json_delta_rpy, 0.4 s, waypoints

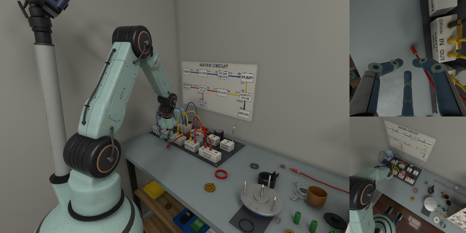R 420 210 89, 7 20 -98, 76 -65 -8, 24, tips 0 -20 147, 17 10 147, -17 10 147. Base. Camera -151 -512 590, 62 69 -38, 73 -68 -5

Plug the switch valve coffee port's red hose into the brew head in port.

{"arm": {"position": {"x": 14.1, "y": 27.5, "z": -43.4}, "rotation": {"roll": 2.1, "pitch": 1.7, "yaw": -16.2}, "thumb": {"thumb_x": 0.0, "thumb_y": 0.1, "thumb_z": 0.0}, "index": {"index_x": -0.1, "index_y": 0.0, "index_z": 0.0}, "middle": {"middle_x": -0.5, "middle_y": 0.4, "middle_z": -0.3}}, "base": {"forward": 0.0, "left": 0.1, "turn_left": 0.0}}
